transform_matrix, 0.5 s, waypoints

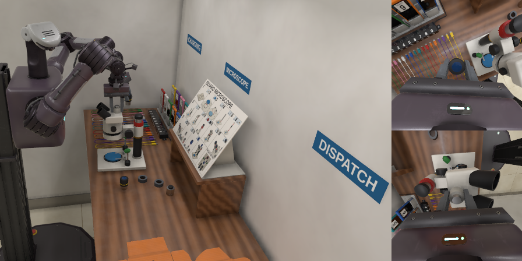R 369 56 286, 3 1 -100, -100 3 -3, 34. L 449 238 272, 32 -19 -93, -50 -86 0, 36. Base. Camera 195 -1404 942, 33 83 -45, 94 -31 11
right matrix: -0.029 -0.999 0.029 0.369 -1.000 0.029 0.006 0.056 -0.007 -0.029 -1.000 0.286; gripper: 0.034
left matrix: 0.802 -0.504 0.322 0.449 -0.468 -0.864 -0.186 0.238 0.371 -0.002 -0.928 0.272; gripper: 0.036
base: 0.000 0.000 0.000

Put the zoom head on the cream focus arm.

right matrix: -0.029 -0.999 0.018 0.369 -1.000 0.029 0.006 0.055 -0.007 -0.018 -1.000 0.282; gripper: 0.018
left matrix: 0.802 -0.503 0.322 0.448 -0.468 -0.864 -0.184 0.238 0.371 -0.003 -0.929 0.272; gripper: 0.020
